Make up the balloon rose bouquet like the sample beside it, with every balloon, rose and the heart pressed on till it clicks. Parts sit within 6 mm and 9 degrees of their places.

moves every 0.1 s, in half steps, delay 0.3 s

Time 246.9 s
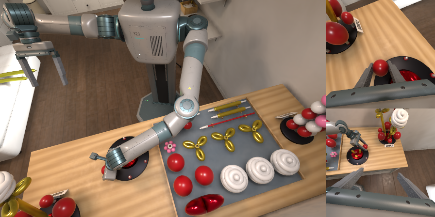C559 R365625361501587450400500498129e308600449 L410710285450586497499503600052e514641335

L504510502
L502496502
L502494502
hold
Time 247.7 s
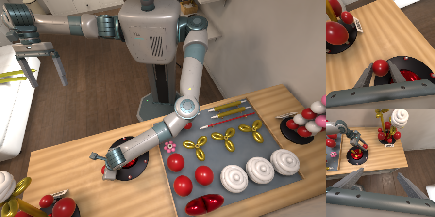C559 R364626360501587450400500498129e308601448 L410710285450587497499504600054e514641335

hold
hold
L502494502500500500500
hold
L504496502
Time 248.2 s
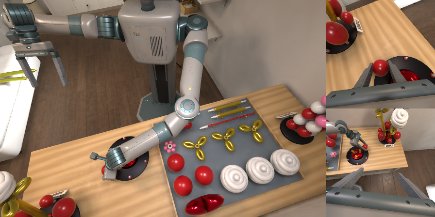C559 R364626360501587450400500498129e308601449 L410710285450587497499504600054e514641335

L506496503
L514482502
L526462505
L547438511500502500500e554466486
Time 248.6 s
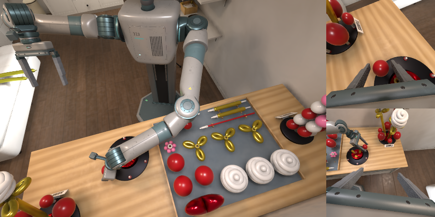C559 R364625361501587450400500498129e308600449 L410709285450587497499504600078e514641335

L568422522500506500500e578456483
L591422536502508500500
L605436552502510500500
L613458565502512500500
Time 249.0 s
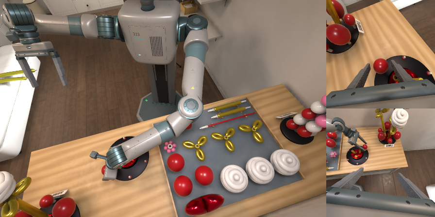C559 R364626360501587450400500498129e308600449 L413704285450587497499504600078e519638333

L617476573502512500500
L616488577504512500500e625494516
L616498581504510498500e624498524
L616504581504510498500e619502529
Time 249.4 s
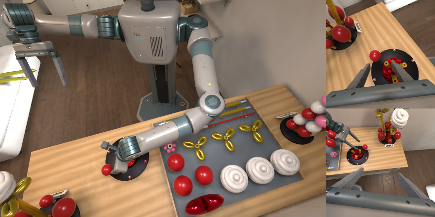C559 R365626361501587450400500498129e308601449 L429693292450587499504504600078e539632332

L615508583502510498500e615508535
L615510583502510500500e614506541
L615510583502510500500
L615510585504510500500
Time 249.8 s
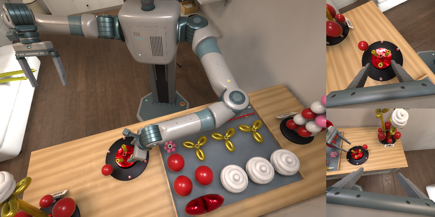C559 R364626361501587450400500498129e308601449 L450692307450587503510503599078e566632337

L613510583504510498500
L613510583504512498500
L613510583502510498500
L613510583502510500500
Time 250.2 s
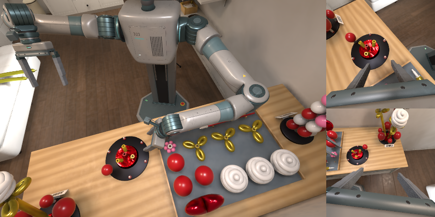C559 R364626361501587450400500498129e308601449 L467693319450587505515502599078e581632343

L608508578502510500500
L589508566
L567506550502506500500e551492550
L539502531
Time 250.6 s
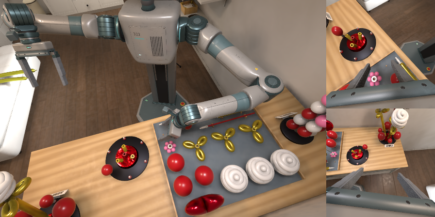C559 R365626361501587450400500498129e308601449 L488695334451587509521501598078e603632359

hold
hold
hold
hold
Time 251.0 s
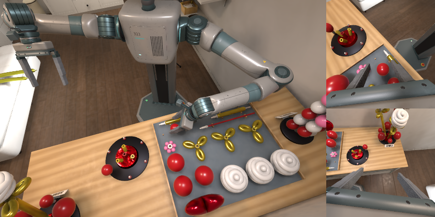C559 R365625361501587450400500498129e308601449 L499696342451587511524501597078e611631366

L502512500
L500530500
L500554502500502500500
L500568502
L500566500
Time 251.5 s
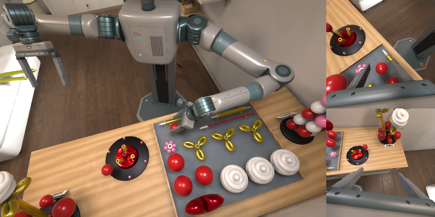C559 R365626361501587450400500498129e308601449 L499696342451587512524500597078e611631366

L500554500
L502534502500500500500
L502520502
hold
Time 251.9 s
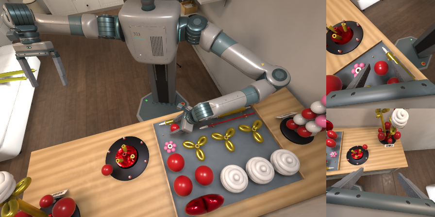C559 R365626361501587450400500498129e308601449 L499707342451587513525500597078e610636366

hold
hold
L500498502500500500470
hold
